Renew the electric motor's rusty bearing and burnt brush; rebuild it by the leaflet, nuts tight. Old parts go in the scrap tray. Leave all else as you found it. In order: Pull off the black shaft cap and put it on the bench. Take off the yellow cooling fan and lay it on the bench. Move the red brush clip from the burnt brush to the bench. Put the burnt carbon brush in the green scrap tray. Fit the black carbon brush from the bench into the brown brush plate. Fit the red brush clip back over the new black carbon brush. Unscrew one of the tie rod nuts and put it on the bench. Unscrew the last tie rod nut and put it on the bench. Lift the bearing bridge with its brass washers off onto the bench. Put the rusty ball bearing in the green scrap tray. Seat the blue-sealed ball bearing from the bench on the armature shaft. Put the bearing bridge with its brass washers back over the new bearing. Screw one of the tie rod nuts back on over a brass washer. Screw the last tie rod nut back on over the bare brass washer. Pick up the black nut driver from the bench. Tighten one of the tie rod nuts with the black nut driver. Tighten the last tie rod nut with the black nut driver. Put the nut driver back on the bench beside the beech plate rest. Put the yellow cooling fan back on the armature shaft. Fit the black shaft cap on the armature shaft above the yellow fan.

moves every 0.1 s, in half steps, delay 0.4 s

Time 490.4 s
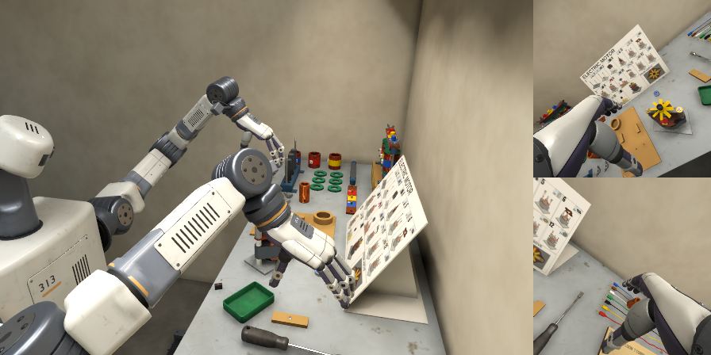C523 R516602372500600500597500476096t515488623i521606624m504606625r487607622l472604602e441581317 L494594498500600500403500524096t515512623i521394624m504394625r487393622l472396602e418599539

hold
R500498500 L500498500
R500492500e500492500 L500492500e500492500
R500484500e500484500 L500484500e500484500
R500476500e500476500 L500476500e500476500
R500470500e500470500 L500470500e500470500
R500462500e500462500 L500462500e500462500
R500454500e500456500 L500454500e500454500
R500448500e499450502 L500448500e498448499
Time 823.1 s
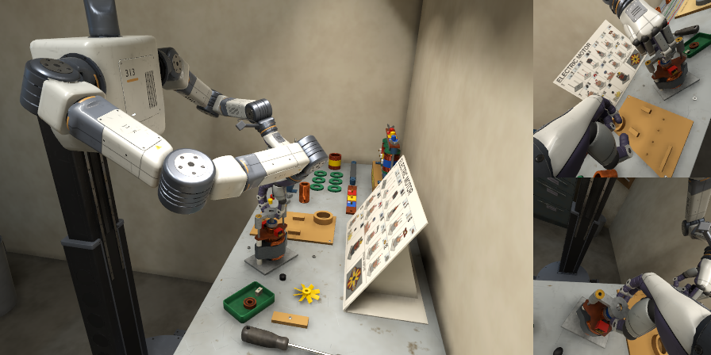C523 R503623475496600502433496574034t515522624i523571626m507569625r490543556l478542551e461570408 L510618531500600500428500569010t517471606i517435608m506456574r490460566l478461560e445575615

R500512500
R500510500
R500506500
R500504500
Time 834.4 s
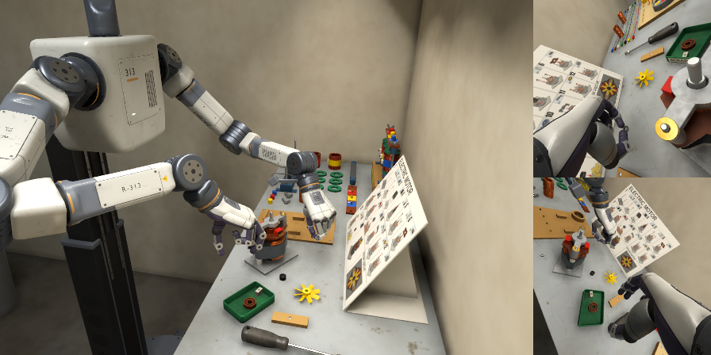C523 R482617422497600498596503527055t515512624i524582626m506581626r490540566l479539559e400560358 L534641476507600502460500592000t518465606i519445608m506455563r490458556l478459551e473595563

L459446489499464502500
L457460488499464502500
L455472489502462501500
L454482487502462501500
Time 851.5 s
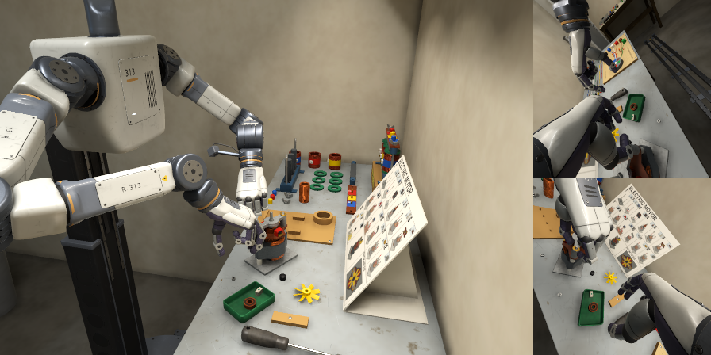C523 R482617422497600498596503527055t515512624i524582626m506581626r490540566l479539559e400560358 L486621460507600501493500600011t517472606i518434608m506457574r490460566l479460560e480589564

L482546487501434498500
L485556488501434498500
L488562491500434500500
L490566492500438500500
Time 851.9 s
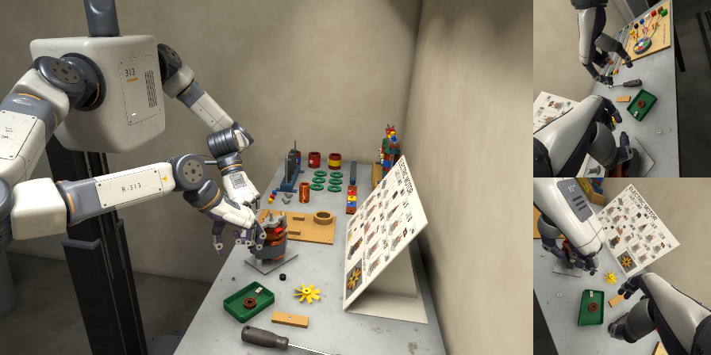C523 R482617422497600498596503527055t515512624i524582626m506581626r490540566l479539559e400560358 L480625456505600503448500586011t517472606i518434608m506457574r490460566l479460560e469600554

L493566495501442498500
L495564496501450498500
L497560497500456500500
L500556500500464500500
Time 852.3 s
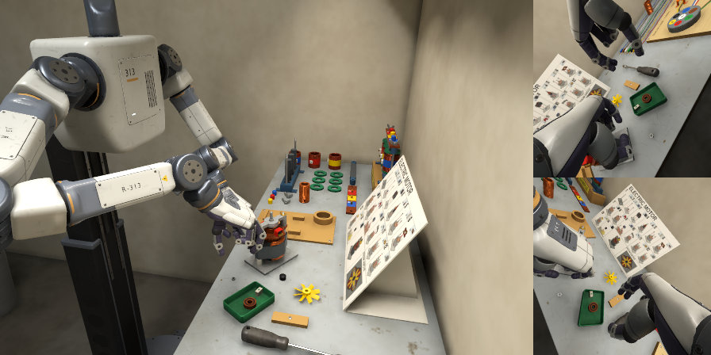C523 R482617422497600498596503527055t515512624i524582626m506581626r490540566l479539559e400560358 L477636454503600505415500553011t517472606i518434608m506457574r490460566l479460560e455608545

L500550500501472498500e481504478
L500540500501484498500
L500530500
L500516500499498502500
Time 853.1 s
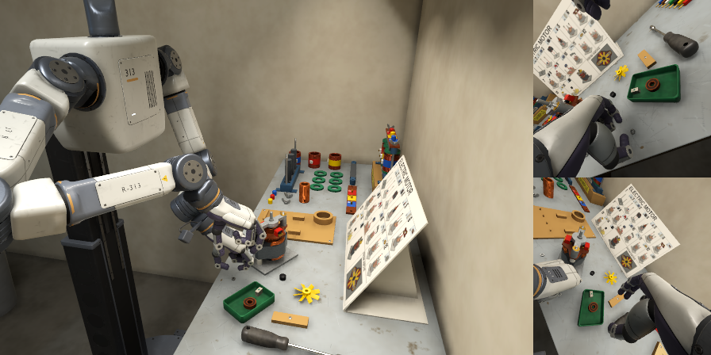C523 R482617422497600498596503527055t515512624i524582626m506581626r490540566l479539559e400560358 L476657453501600507401501511011t517472606i518434608m506457574r490460566l479460560e444612536

L500502500500494500500
L500506500500484500500e497498486
L500510500500476500500e504496478
L500514500500470500500e510492474
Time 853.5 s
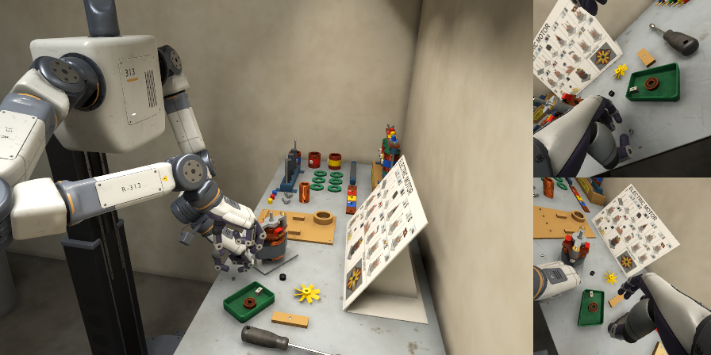C523 R482617422497600498596503527055t515512624i524582626m506581626r490540566l479539559e400560358 L476657453501600507401500511011t517472606i518434608m506457574r490460566l479460560e444612536

L500516500500470500500e511492472
L498518499500476500500e507492477
L500518500500486500500e508496486
L500516500e511496493
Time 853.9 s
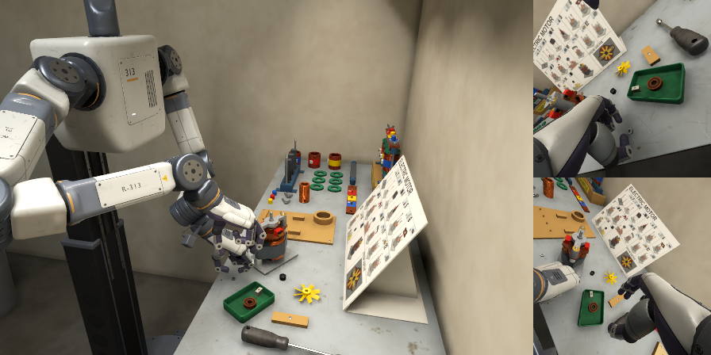C523 R482617422497600498596503527055t515512624i524582626m506581626r490540566l479539559e400560358 L476658453500600507400500499011t517472606i518434608m506457574r490460566l479460560e444611532

L502512501e510496497
Le504498500
L500502500
hold
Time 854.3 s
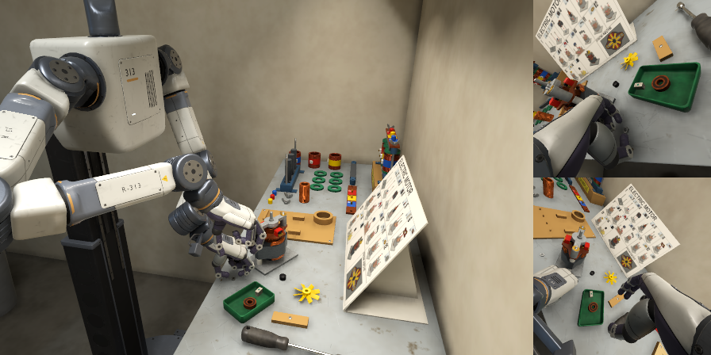C523 R482617421497600498596503527055t515512624i524582626m506581626r490540566l479539559e400560358 L476662453499600507401500484011t517472606i518434608m506457574r490460566l479460560e446610529

R500500500 Lt500495500i500505500
hold
Li500505500
Li501505500
Lt500499500i501505500
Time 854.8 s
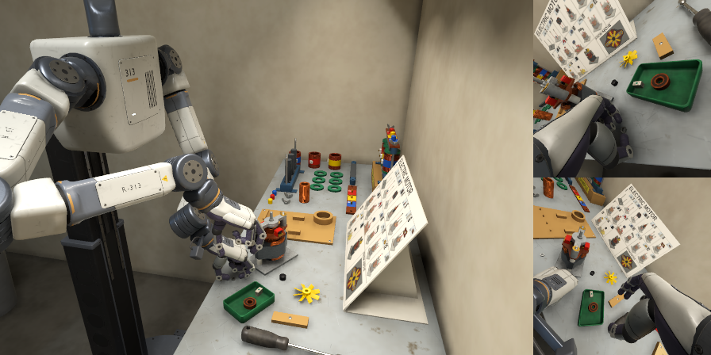C523 R482617422497600498596503527055t515512624i524582626m506581626r490540566l479539559e400560358 L476663453499600507401500484011t517472606i518434608m506457574r490460566l479460560e446610529

Lt500499500i501505500
Lt500497500i500505500
Lt500497500i500505500
Lt500501499i500501499
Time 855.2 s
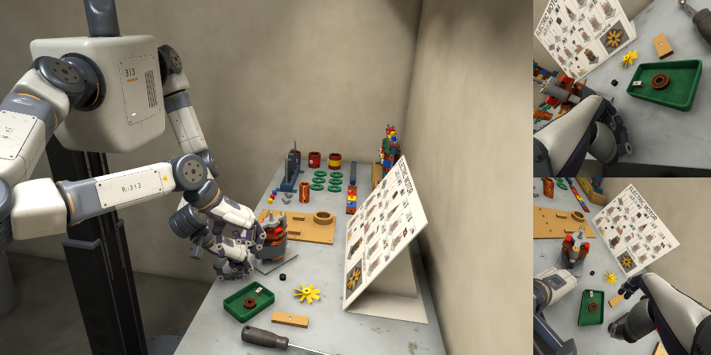C523 R482617422497600498596503527055t515512624i524582626m506581626r490540566l479539559e400560358 L476663453499600507401500484003t517467606i518441608m506457574r490460566l479460560e446610529

Lt501498498i501503497m500500499r500499499l500500499
Lt501497498i501503497m500500497r500500497l500500497
Lt501495498i501504498
Lt500495498i501505498m500500497r500500497
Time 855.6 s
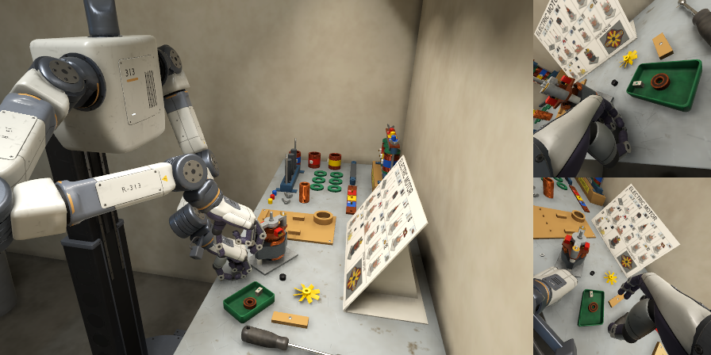C523 R482617422497600498596503527055t515512624i524582626m506581626r490540566l479539559e400560358 L476663453499600507401500484000t517465607i519445609m507457574r490460566l479460560e446610529

Lt500494497i501506497m500500497r500500497l500500498
Li501507497m500500497r500500497l501500498
Lt500493497m500500497r500500497l501499498
Lm500500497r500500497l501499498
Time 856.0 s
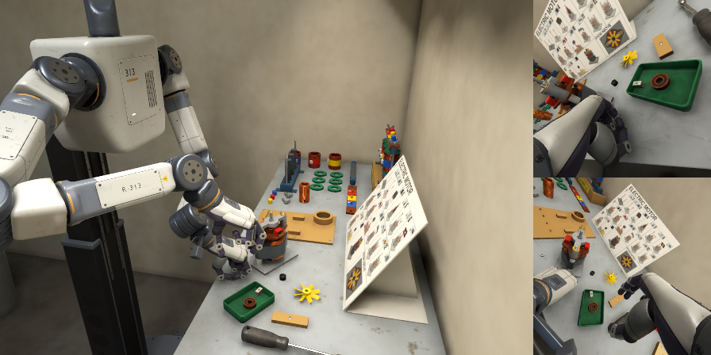C523 R482617422497600498596503527055t515512624i524582626m506581626r490540566l479539559e400560358 L476663453499600507401500484000t518465606i519445608m507457571r490460564l479460557e446610529

hold
Lm500500497r500499497l500500498
R500498500 L500500500
R502486501 L500490500e509496499
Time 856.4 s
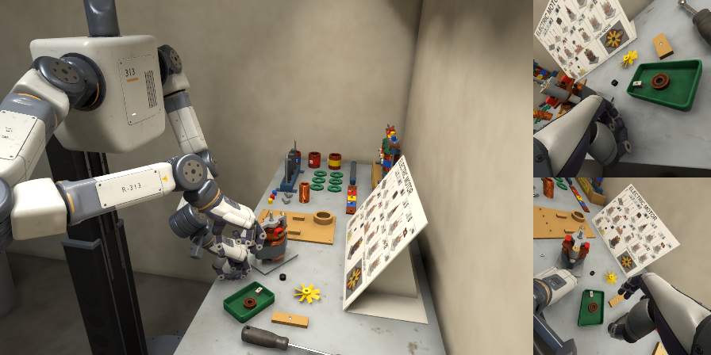C523 R482617422497600498596503527055t515512624i524582626m506581626r490540566l479539559e400560358 L476663453499600507401500484000t518466606i519445608m507457567r490460560l479460555e446610529

R501472498 L500478500m500499499r499499499l500499499e519492501
R497456484 L500462500e532488501
R494450466 L500450500500502500500e542484501
R487458437 L502436501500504500500m500499499r500498499l500499499e549480501
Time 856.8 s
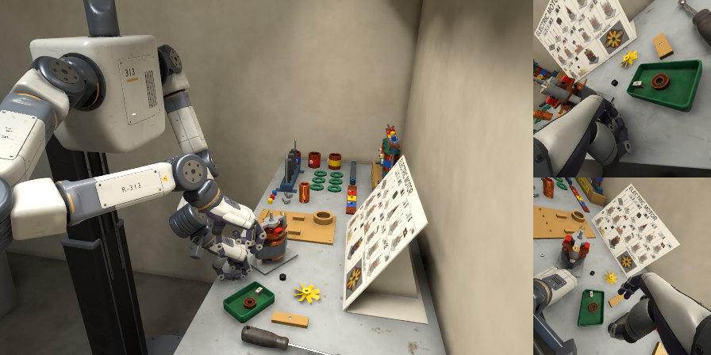C523 R482617422497600498596503527055t515512624i524582626m506581626r490540566l479539559e400560358 L476663453499600507401500484000t518465606i519445608m507457564r491459557l479460552e447610529

R481476416 L504424501502506501500e540482500
R477496408 L503414503502508501500e523488500
R480510418 L505408504500510500500e517490500
R484524436 L510404508500512500500e515492499
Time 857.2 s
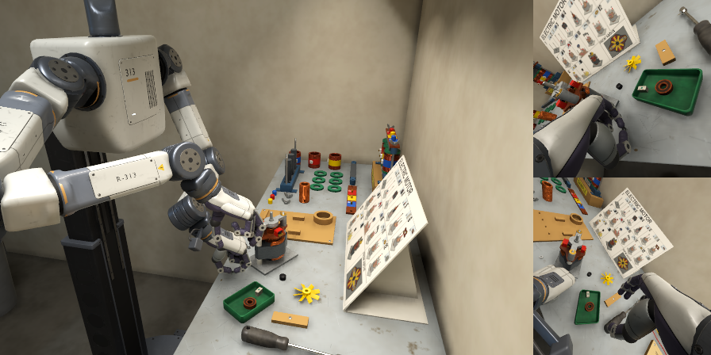C523 R482608417498600498596503527055t515512624i524582626m506581626r490540566l479539559e396552356 L476655453500600506401501485000t518465606i519445609m507456563r490459557l478458552e455607530

R490534460 L515406510500512500500e471514493
R496536481 L525414518502512501500e439528492
R497528492 L534426530502514501500e447524499
R498516499 L547452539500516500500e497506525
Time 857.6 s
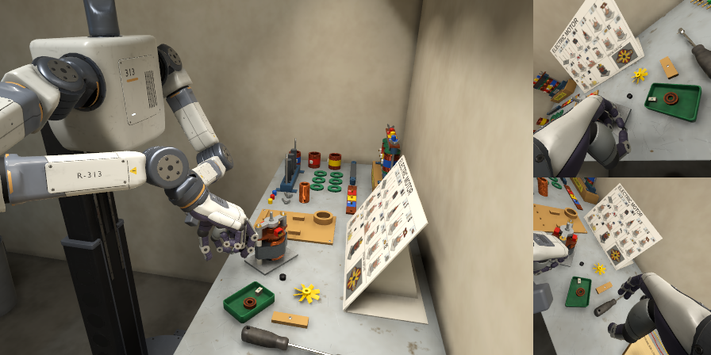C523 R478607400498600498596503527055t515512624i524582626m506581626r490540566l479539559e384542354 L477637454500600507400501491000t518465606i519445609m507455563r490457556l478458551e459604530

L556480545501516498500e535494550
L555506542501514498500e540490558
L546520537500510500500e524496554
L529528524500506500500
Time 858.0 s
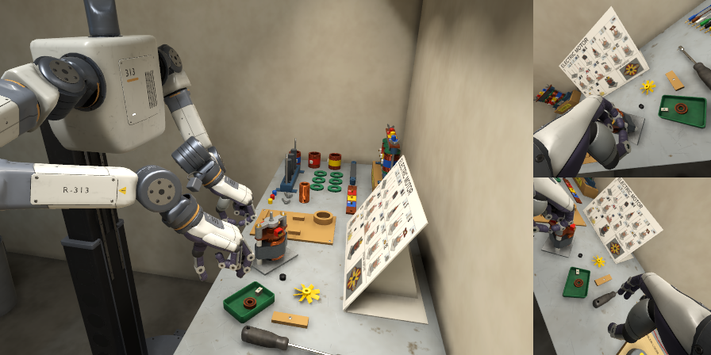C523 R476614396497600498596503527055t515512624i524582626m506581626r490540566l479539559e384543354 L483620458500600507400500501000t518465606i519445609m507455562r490457556l478458551e452608531

L515532512500504500500
L503530503
L500522500
L502512501
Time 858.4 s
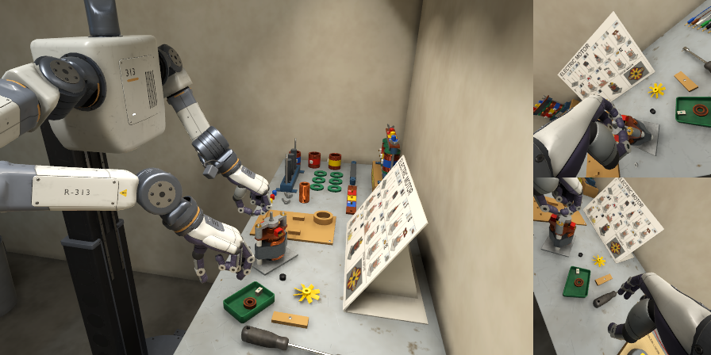C523 R477614396497600498596503527055t515512624i524582626m506581626r490540566l479539559e384543354 L493621466501600507400500510000t518465606i519445609m507455562r490457556l478458551e457607541

hold
hold
L498500499
hold
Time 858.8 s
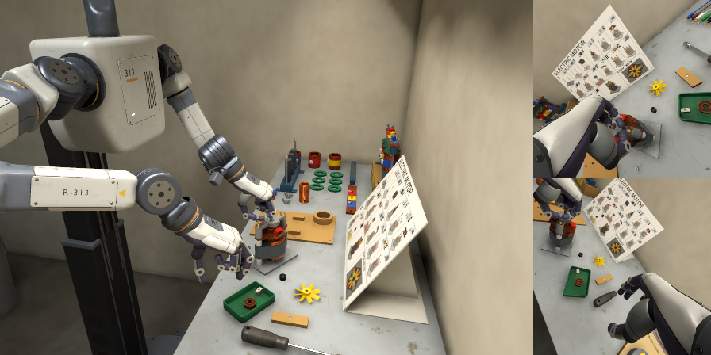C523 R477614396497600498596503527055t515512624i524582626m506581626r490540566l479539559e384543354 L494626467501600507401500511000t518465606i519445609m507455562r490457556l478458551e456608544

hold
R500500500 L500502500
L502506501
L501506503
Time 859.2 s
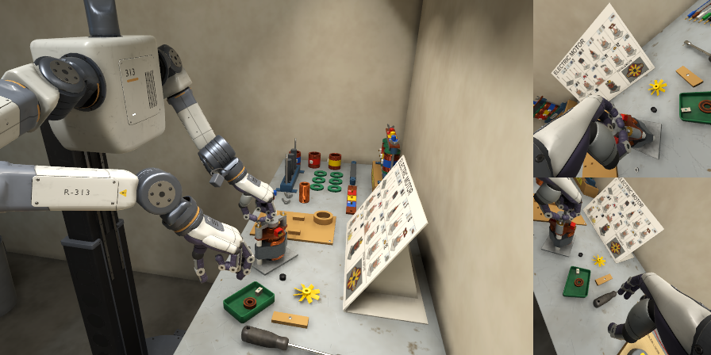C523 R477614396497600498596503527055t515512624i524582626m506581626r490540566l479539559e384543354 L494627467501600507401500511000t518465606i519445609m507455562r490457556l478458551e456608544

L499504502
L498502499
hold
L499502497
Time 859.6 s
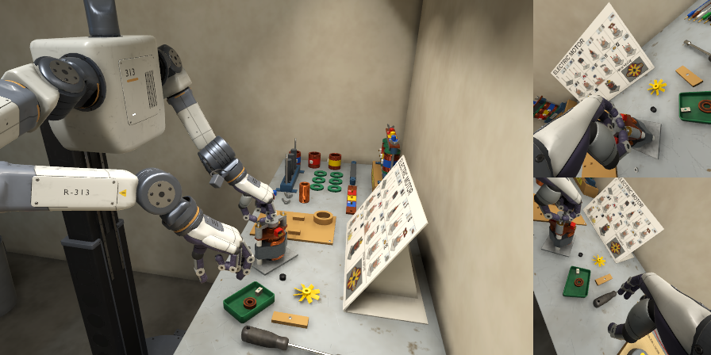C523 R477614396497600498596503527055t515512624i524582626m506581626r490540566l479539559e384543354 L494628467501600507401500511000t518465606i519445609m507455562r490457556l478458551e456608544

L501504498
hold
L501502503
L499500502
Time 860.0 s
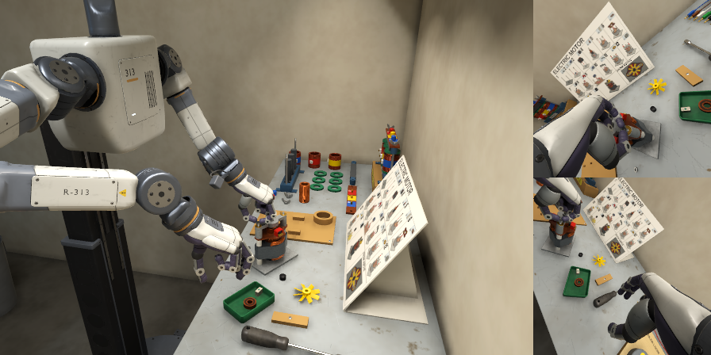C523 R477614396497600498596503527055t515512624i524582626m506581626r490540566l479539559e384543354 L494628467501600507401500511000t518465606i519445609m507455562r490457556l478458551e456608544

hold
L497502501
L498502499
hold
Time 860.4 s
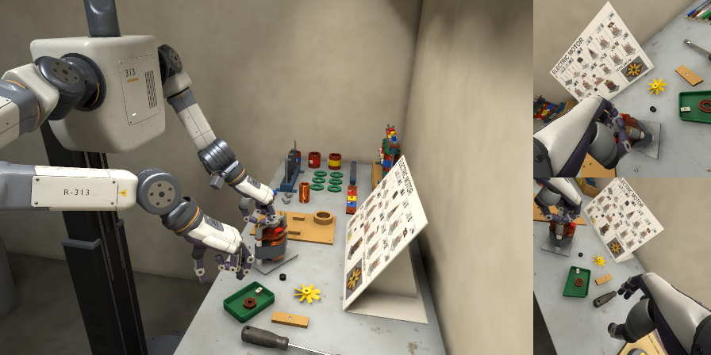C523 R477614396497600498596503527055t515512624i524582626m506581626r490540566l479539559e384543354 L494628467501600507401500511000t518465606i519445609m507455562r490457556l478458551e456608544

L500502500
hold
L499504502
hold
hold
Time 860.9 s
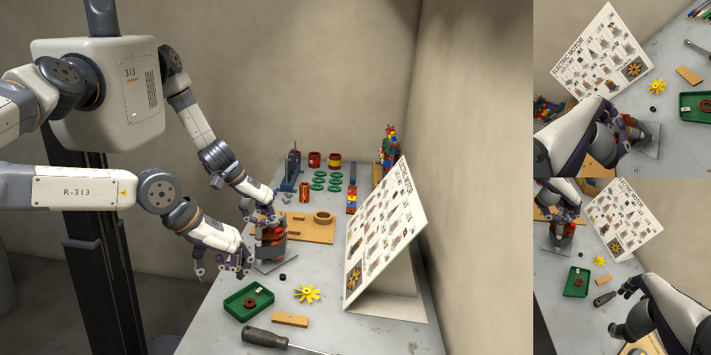C523 R477614396497600498596503527055t515512624i524582626m506581626r490540566l479539559e384543354 L494628467501600507401500511000t517465606i519445609m507455562r490457556l478458551e455608544

L497502501
Li501507495
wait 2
Lt501493497
L499502502500506500500
L500502500500544500500
L501502498500584500500e542476582
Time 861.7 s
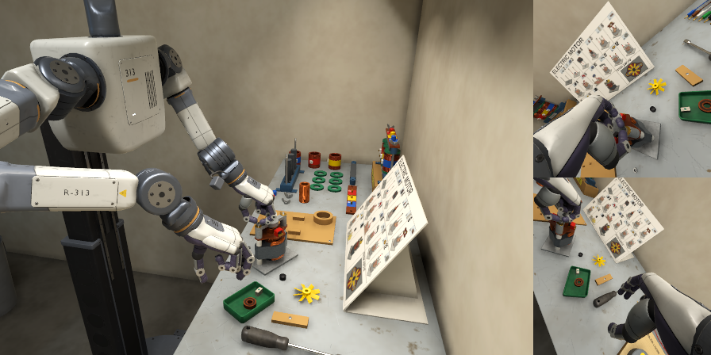C523 R477614396497600498596503527055t515512624i524582626m506581626r490540566l479539559e384543354 L494628467501600507401500511000t517465606i519445608m507455562r490457556l478458551e455608544

L501502498500606500500
L501502498500612500500
L501502498500612500500
L499502497500612500500
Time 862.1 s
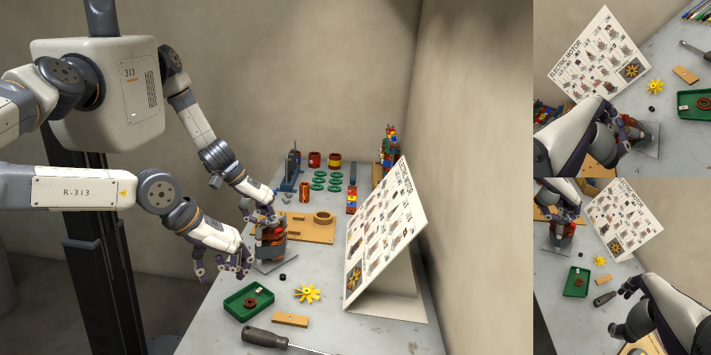C523 R477614396497600498596503527055t515512624i524582626m506581626r490540566l479539559e384543354 L494628467502600507404500529000t517465606i519445608m507455562r490457556l478458551e459606552

L498502499499612502500
L498502499499612502500
L498502499499612502500
L498502499497604501500
